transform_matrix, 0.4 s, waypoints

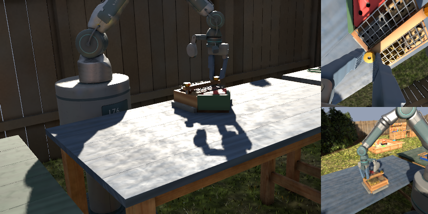R 438 351 874, -4 -2 -100, -92 -38 4, 27. Base. Camera 1367 -916 1191, -68 68 -28, 71 70 -5
matrix: 0.378 -0.925 -0.037 0.438 -0.926 -0.378 -0.025 0.351 0.009 0.044 -0.999 0.874; gripper: 0.027
base: 0.000 0.000 0.000

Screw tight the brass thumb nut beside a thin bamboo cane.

matrix: 0.235 -0.971 -0.043 0.438 -0.972 -0.234 -0.020 0.353 0.010 0.046 -0.999 0.874; gripper: 0.000
